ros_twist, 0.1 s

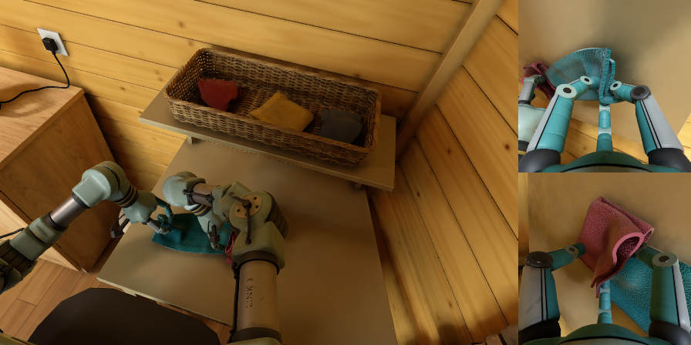R 500 -55 51, 3 -64 -77, -2 77 -64, 57, tips 0 -38 146, 31 18 145, -31 18 146. L 468 162 47, 12 -46 -88, -21 86 -47, 10, tips 0 9 147, 13 -7 148, -14 -8 149. Base. Camera 118 -174 874, 60 13 -79, 29 -95 7

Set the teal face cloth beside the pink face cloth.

right_twist: {linear: {x: -0.001, y: 0.011, z: -0.001}, angular: {x: 0.18, y: 0.04, z: 0.00}}
right_gripper: {position: 0.060}
right_thumb: {thumb_x: 0.000, thumb_y: 0.012, thumb_z: 0.006}
right_index: {index_x: 0.000, index_y: 0.000, index_z: 0.000}
right_middle: {middle_x: 0.000, middle_y: 0.000, middle_z: 0.000}
left_twist: {linear: {x: 0.000, y: 0.000, z: 0.000}, angular: {x: 0.00, y: 0.00, z: 0.00}}
left_gripper: {position: 0.000}
left_thumb: {thumb_x: 0.000, thumb_y: 0.000, thumb_z: 0.000}
left_index: {index_x: 0.000, index_y: 0.000, index_z: 0.000}
left_middle: {middle_x: 0.000, middle_y: 0.000, middle_z: 0.000}
cmd_vel: {linear: {x: 0.000, y: 0.000}, angular: {z: 0.00}}
